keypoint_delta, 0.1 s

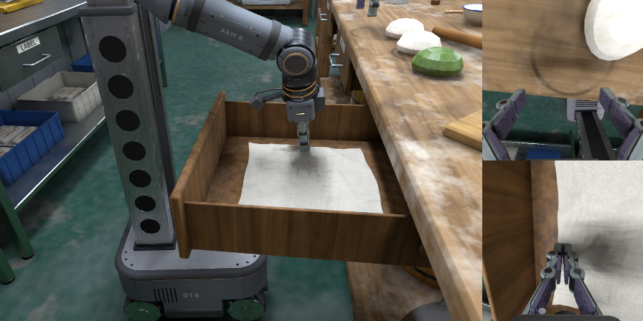R 129 409 703, 17 95 26, -10 28 -96, 1. L 355 225 1128, 0 100 0, 1 0 -100, 106. Camera 1079, -1 54 84, 100 3 0

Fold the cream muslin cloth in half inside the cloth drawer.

R498505470503480540504484551 L500500500500501500500501500
